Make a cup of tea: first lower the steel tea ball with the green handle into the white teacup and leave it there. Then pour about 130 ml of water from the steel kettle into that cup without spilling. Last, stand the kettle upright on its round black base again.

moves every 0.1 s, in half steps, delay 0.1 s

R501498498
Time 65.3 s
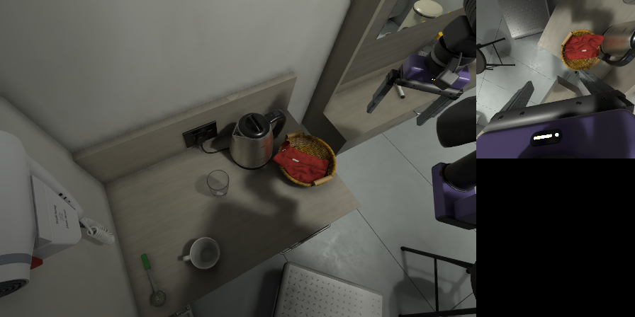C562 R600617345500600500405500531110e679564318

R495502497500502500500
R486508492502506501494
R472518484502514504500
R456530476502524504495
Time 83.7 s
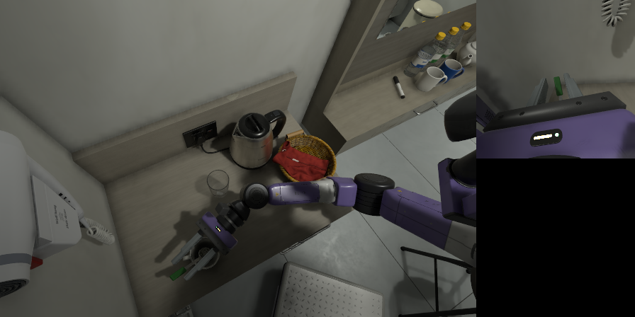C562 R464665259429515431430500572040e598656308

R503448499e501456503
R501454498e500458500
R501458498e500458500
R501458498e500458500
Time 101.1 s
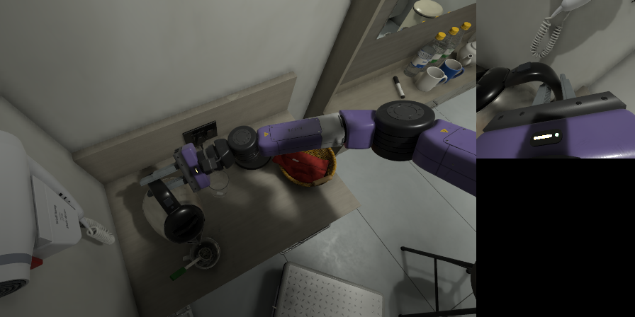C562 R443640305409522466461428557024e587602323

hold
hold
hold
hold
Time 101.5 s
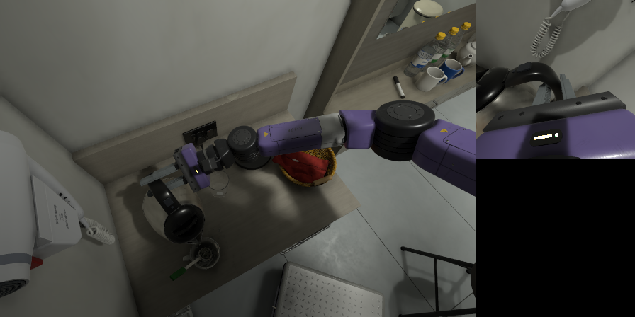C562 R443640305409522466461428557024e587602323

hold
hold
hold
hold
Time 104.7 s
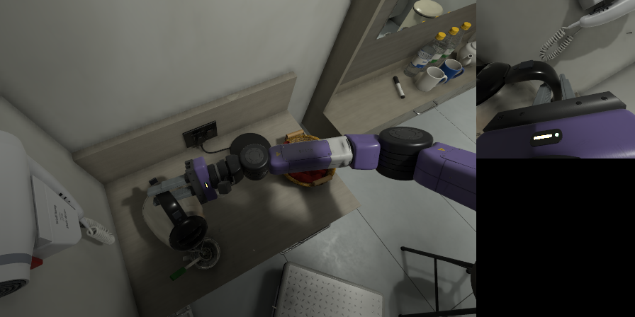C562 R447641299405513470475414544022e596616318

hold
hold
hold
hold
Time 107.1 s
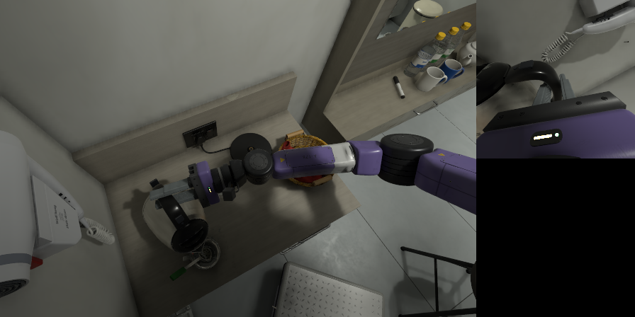C562 R449641297405510471479410538022e599620316

R502492497500500500500
R502492497
hold
hold
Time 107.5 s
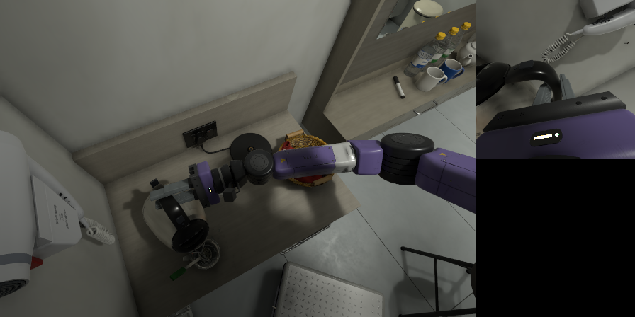C562 R449640296405510471479410538022e599620316

hold
hold
hold
hold
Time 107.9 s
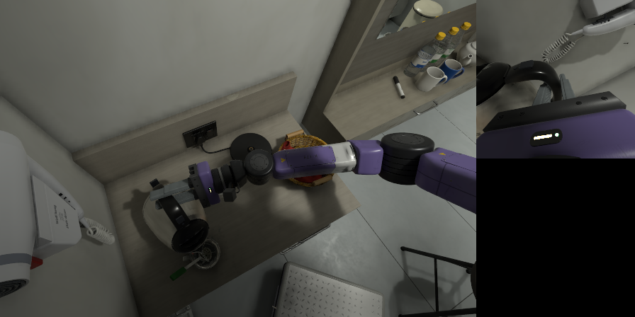C562 R449640296405510471479410538022e599620316

hold
hold
hold
hold
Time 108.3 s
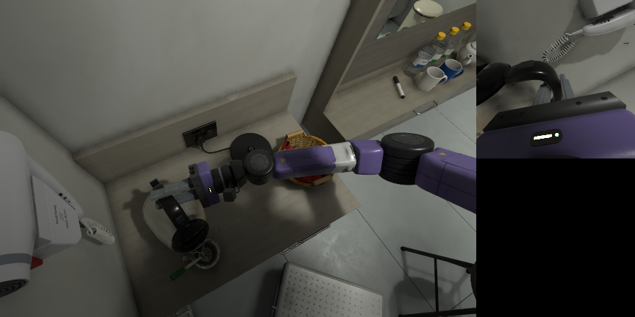C562 R449640296405510471479410538022e599620316

hold
hold
hold
hold
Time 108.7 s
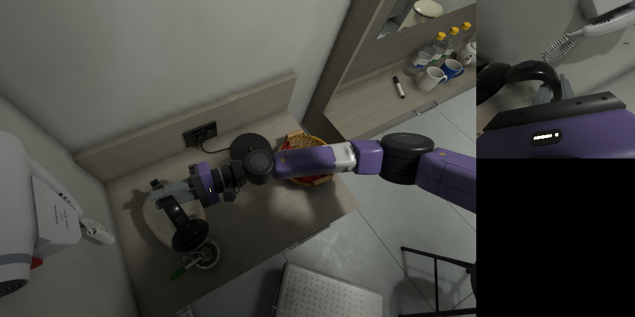C562 R449640296405510471479410538022e599620316

hold
R504490498502500501500
R506488494502500504500
R507486492504500505500
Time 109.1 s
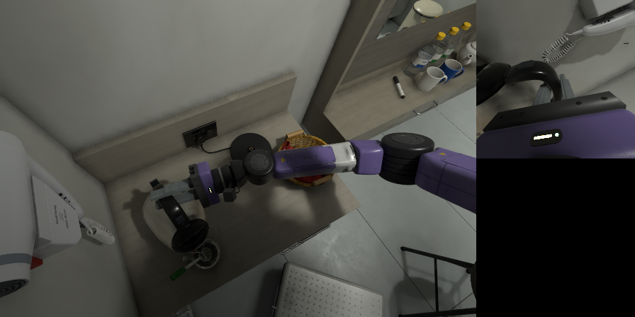C562 R450640296405510471480409537022e600620316

R505488491502500504500e507512492
R506488494
R504490493502500501500
R503490499502500501500
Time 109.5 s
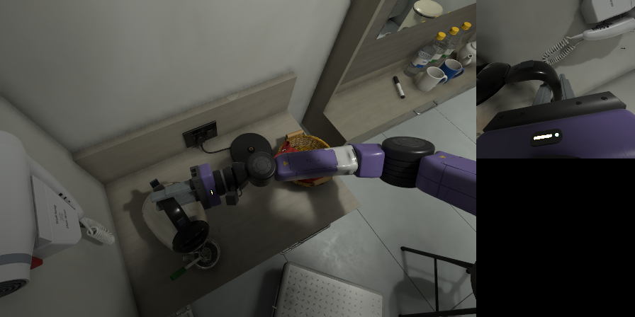C562 R451639295404508472482408535022e601622315

hold
hold
R501492498
hold
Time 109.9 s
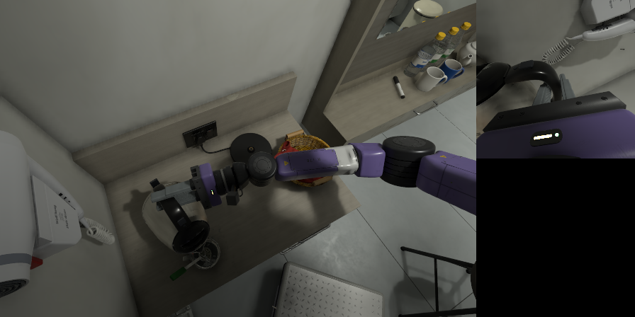C562 R451639295404508472482408534022e601622315

hold
hold
hold
hold
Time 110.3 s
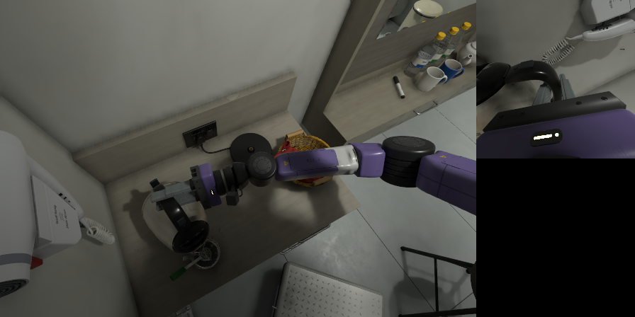C562 R451639295404508472482408534022e601622315

hold
hold
hold
hold
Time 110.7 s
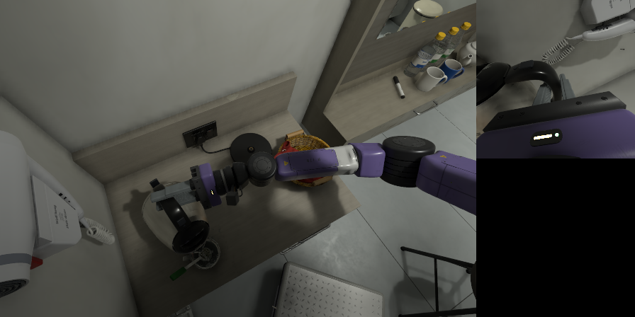C562 R451639295404508472482408534022e601622315

hold
hold
hold
hold
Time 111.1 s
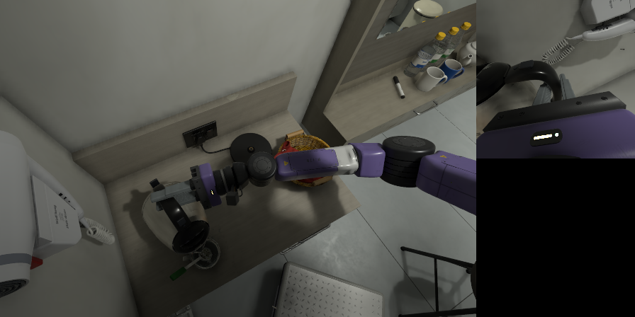C562 R451639295404508472482408534022e601622315

hold
R501494498
R496502507493500496500
R489508515487500490500
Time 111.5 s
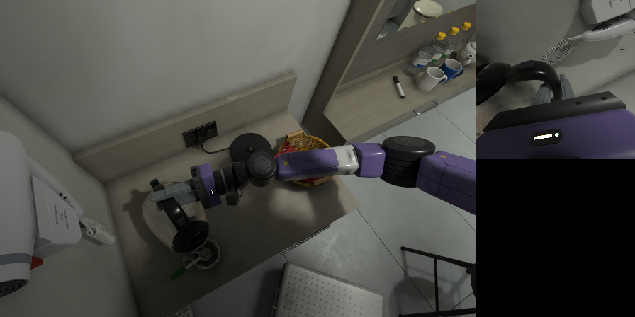C562 R450639295404508472482408535022e600622315

R483504520485500489500
R483498520485500486500
R485496521483502485500
R486496520483502485500
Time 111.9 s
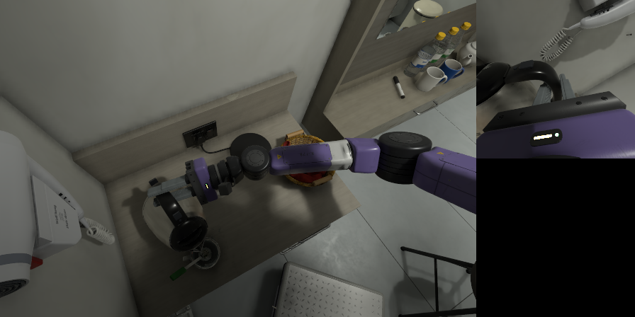C562 R447641300406514470473415545022e595615318

R487500518485500486500
R489498515485500489500
R495496509491502492500
R500494500
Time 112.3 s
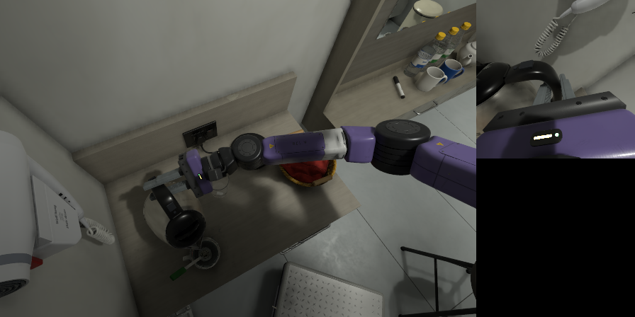C562 R444642303407519468466423554022e591611319

R503494499497500498500
hold
R501492498
hold
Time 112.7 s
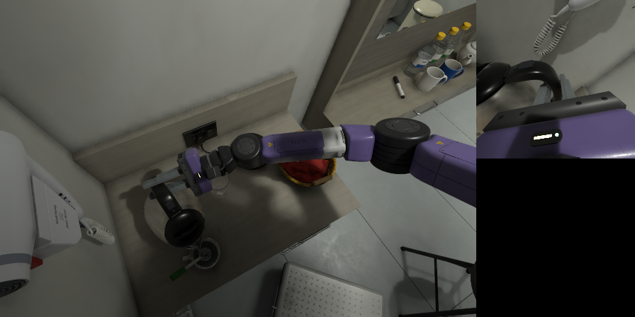C562 R444642304407519468466424555022e590611319

hold
R503494499497500498500
hold
hold
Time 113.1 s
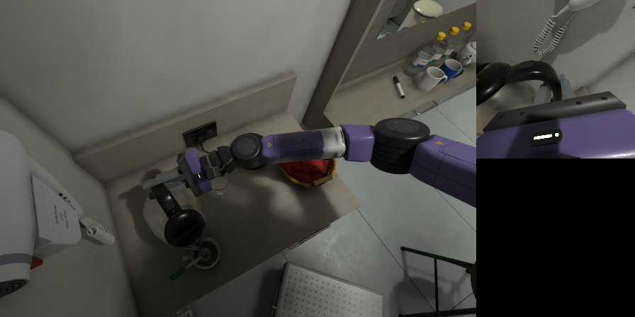C562 R444642303407519468465424555022e590611319

hold
hold
hold
hold
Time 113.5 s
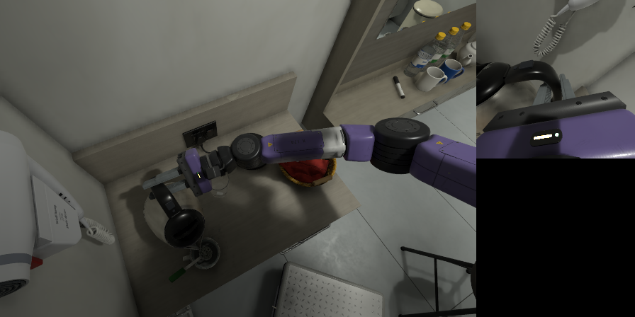C562 R444642304407519468465424555022e590611319

hold
hold
hold
hold
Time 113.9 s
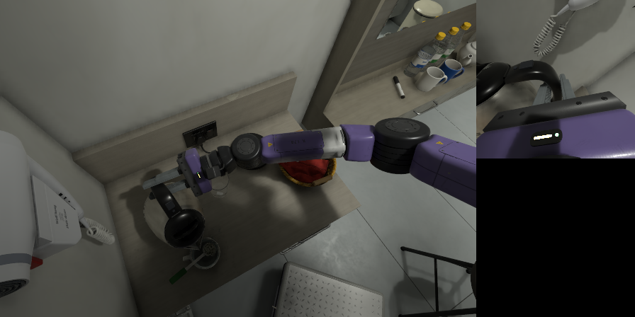C562 R444643304407519468465424555022e590611319

R503486502497500498500
R505478508493502496500
R507466516492504493500
R510456522489504491500
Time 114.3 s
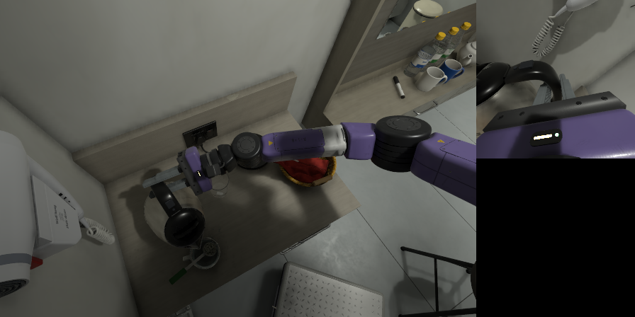C562 R444640305407520469465426557022e591607322

R516448532485506489500
R521444540483508485500
R524444542481508484500
R527450541479510485500
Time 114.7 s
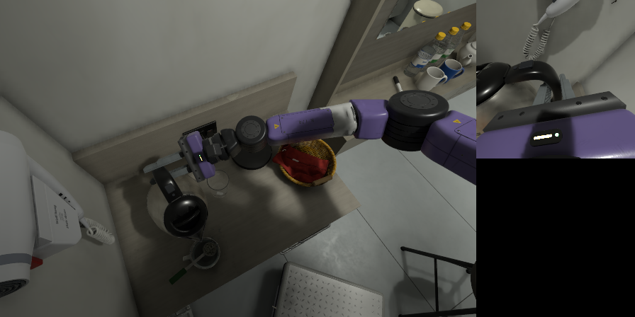C562 R447631312408525471462435566022e594591330

R532460540476512486500
R538468541476514486500
R543476541479518488500
R547484542480520491500
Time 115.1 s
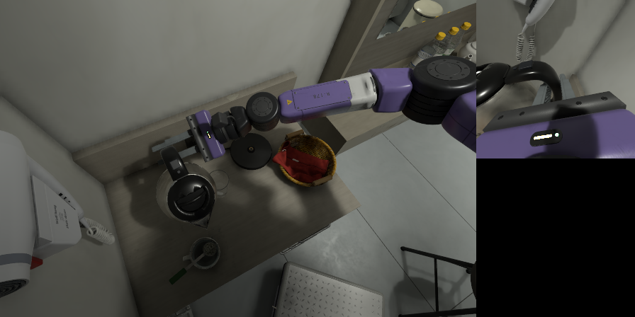C562 R455624322408530476463449578023e601579336

R555496544480522491500
R560502547482524492500
R563504546483526493500
R562506544482526494500
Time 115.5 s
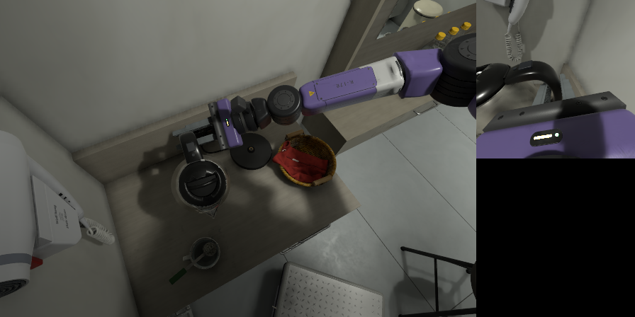C562 R466624332406532490476459588023e613573339

R563508542482526494500
R566508539484526495500e553498505
R568508535483526497500e556506503
R570508532482526499500e553502501
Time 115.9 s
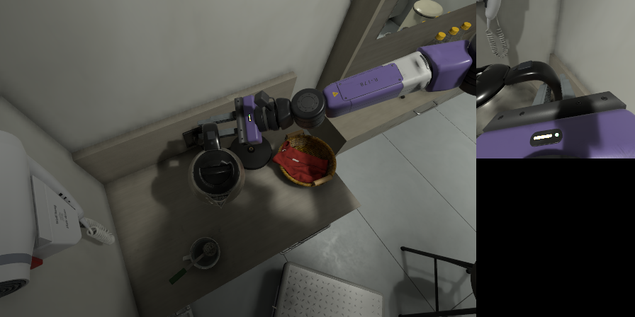C562 R480627342406535506494467594023e625572340

R569508529482526499500e551496500
R567508528482528499500e548502498
R565508527484528500500e546502497
R564506529483526502500e542504495
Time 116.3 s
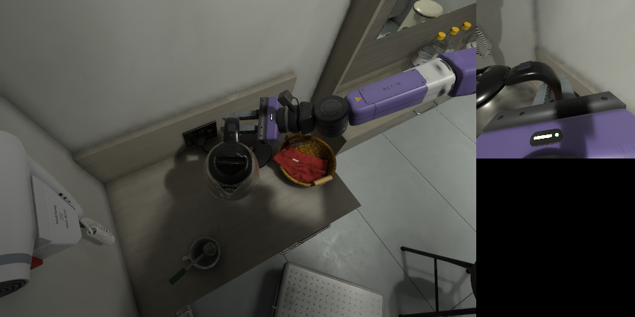C562 R495631349410536523514475596023e636573340

R562504532485526503500e541506494
R557506533490528506500e536512493
R554502534490530506500e535516492
R555500537488530505500e530514492
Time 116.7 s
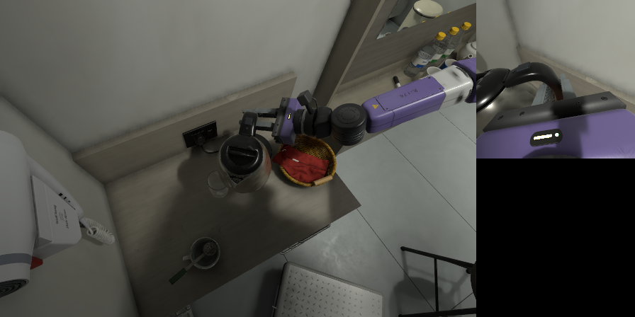C562 R507634356415536540535480592024e644576338

R551500535488528505500
R550502534488528505500
R547500530490528506500
R547500530490528506500
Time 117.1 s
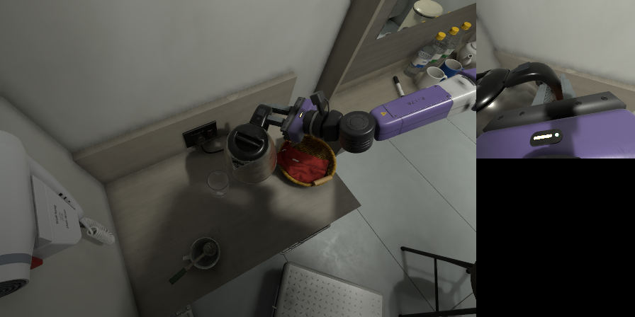C562 R518635365426536556555484582024e648580337

R545502526490528506500
R542502523490530508500
R542502520490530508500
R540502519490528508500
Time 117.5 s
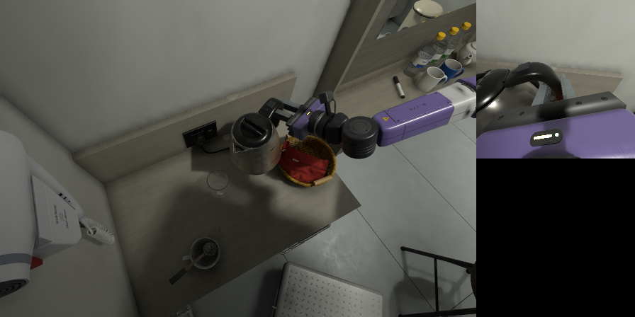C562 R528637371439537570572488568024e649585335

R535508519492526509500
R530518520492524509500
R524528523492520509500
R518538525493516508500
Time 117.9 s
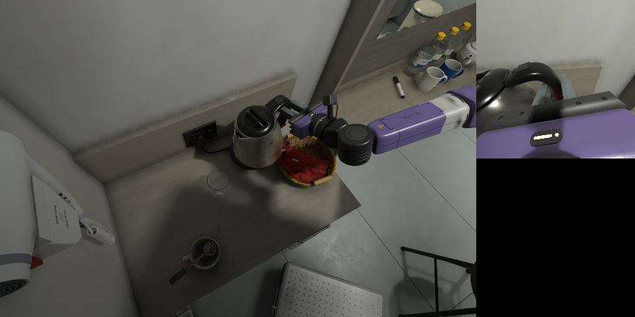C562 R535641377453537580584491553024e648592334

R512550523495512509500
R507556523495508509500
R507554520495506509500
R506548517494504510500
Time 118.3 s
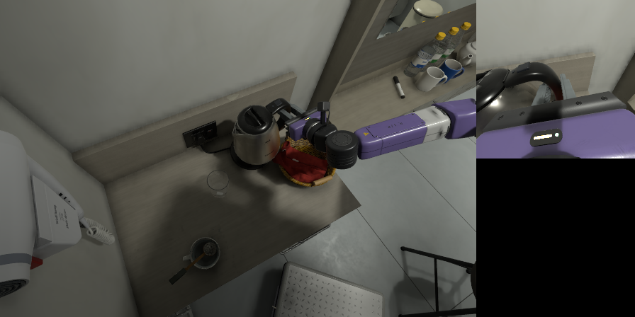C562 R537654383459537584589493546024e645601331

R504538514492504509500
R503528511
R501516505495502509500
R502508501
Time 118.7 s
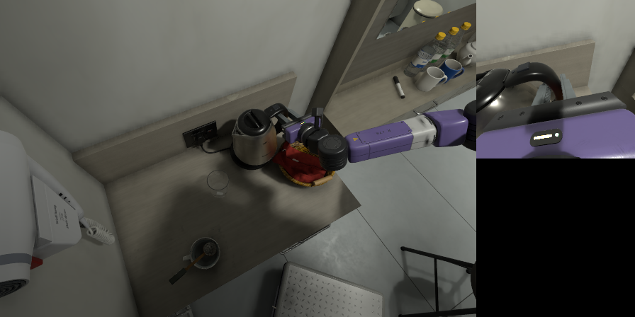C562 R538663386461538584590495544024e644606329

hold
hold
hold
R500492496494500510500
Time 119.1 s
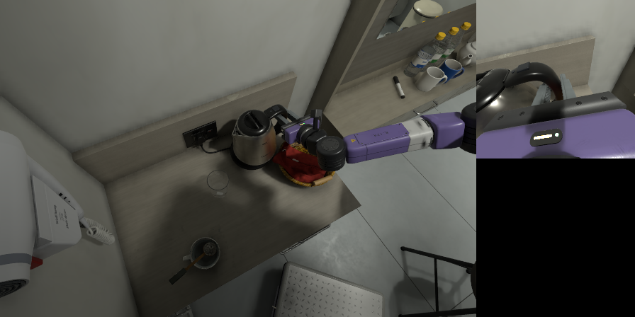C562 R538664387461538584590496543024e644606329

hold
R500496496495500513500
R502500497495502513500
R502504497494502515500
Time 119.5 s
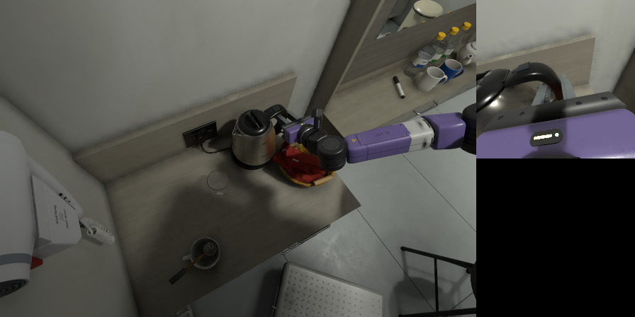C562 R538665387460537584590500543024e645608328

R500508496493502517500
R500512496492502518500
R499512495493502517500
R500510496
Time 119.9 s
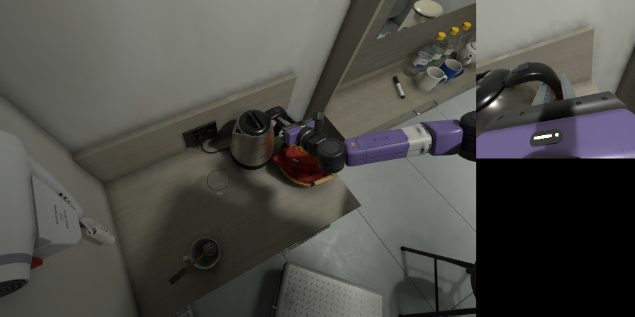C562 R538669386459537583591508542024e645612325

R500506496497500505500
R502504497499498502500
R502498497500498500500
R502496497500500500500
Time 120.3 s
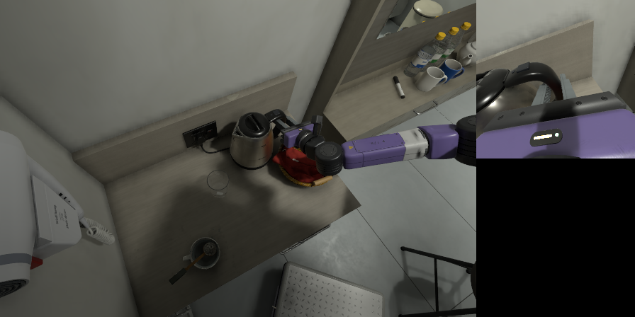C562 R538671386459536583591507542024e645613325

R502496497501500498500
hold
R501496498
hold
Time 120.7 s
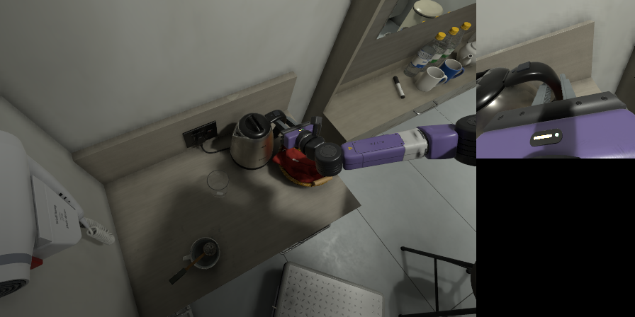C562 R538671386459536584591505542024e644613325

hold
R501492498496500507500
hold
hold
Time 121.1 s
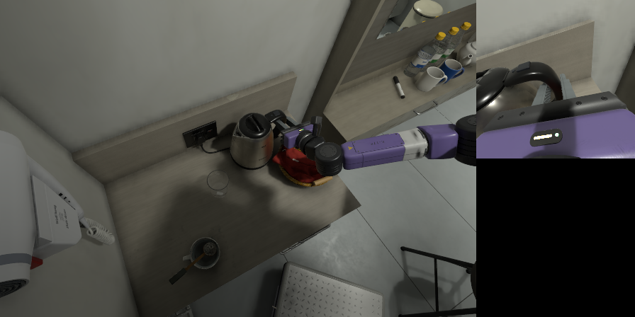C562 R538672386459537584591505542024e644613325

R500492496
hold
R499496497500500500520
hold
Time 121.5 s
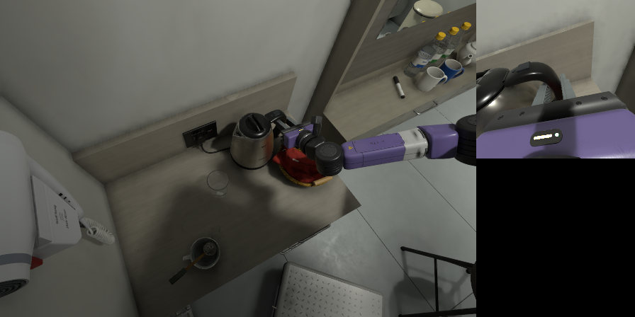C562 R538672386459537584591505542024e644613325

R501498498499500502500
hold
R502496497
hold
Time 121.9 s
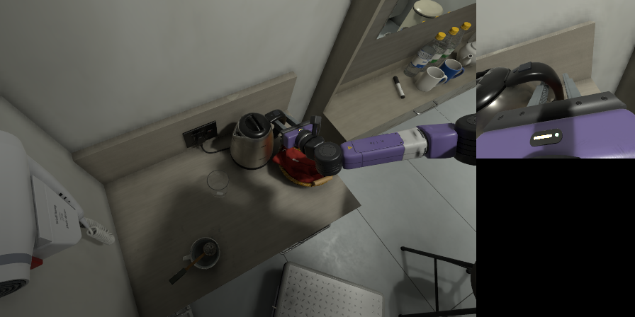C562 R538671386459536584591504542044e644613325

hold
hold
R502498497
R505496491501500498500
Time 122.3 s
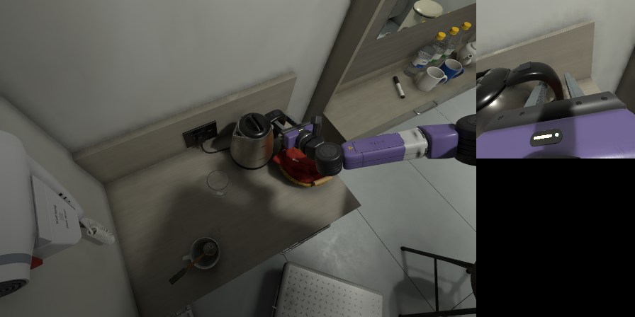C562 R538671386459537584591505542044e644613325

R507492483502500497500
R513486470
R519480460
R523472453
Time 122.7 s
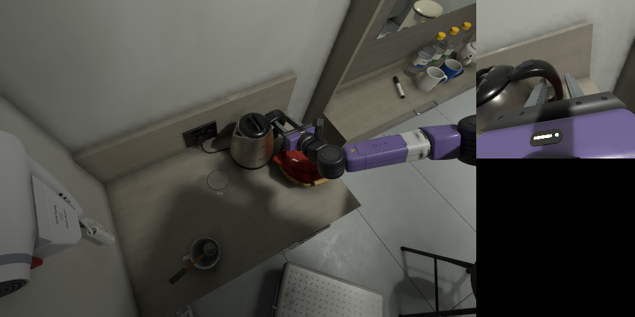C562 R540670382460537584591503542044e648613324

R525464450500502500507
R526450448
R525438450503500499515
R522434455
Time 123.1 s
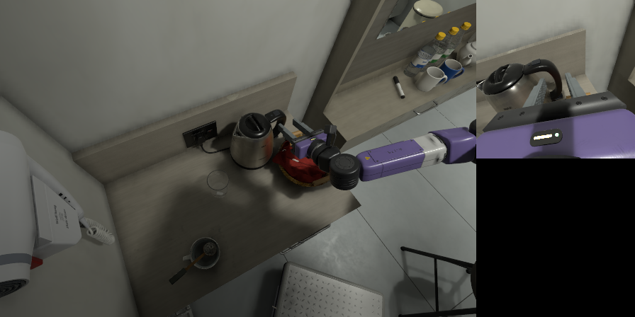C562 R545661371460537584591503542058e654611323

R518438462500500500500
R513452473
R507470483
R502486492
